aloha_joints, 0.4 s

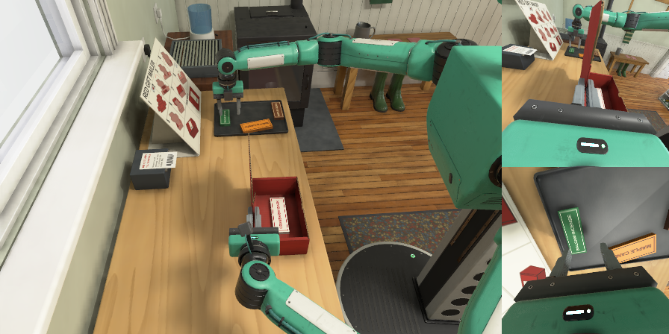R joints 76 39 -74 54 77 -89 -84, 772 -411 60, -1 0 -100, -99 -14 1, 58. L joints 47 49 -50 92 138 -55 103, 640 160 165, 8 -98 -17, -100 -8 2, 5. Torso joints 662. Base. Camera 604 674 836, 6 -71 -70, -100 -7 -1
[0.820, 0.859, -0.866, 1.605, 2.405, -0.968, 1.804, 0.05, 1.327, 0.674, -1.288, 0.950, 1.341, -1.549, -1.465, 0.53, 0.662, 0.000, 0.000, 0.000]

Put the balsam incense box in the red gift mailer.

[0.821, 0.858, -0.868, 1.605, 2.403, -0.967, 1.804, 0.00, 1.341, 0.626, -1.288, 0.793, 1.326, -1.523, -1.572, 0.53, 0.661, 0.000, 0.000, 0.000]
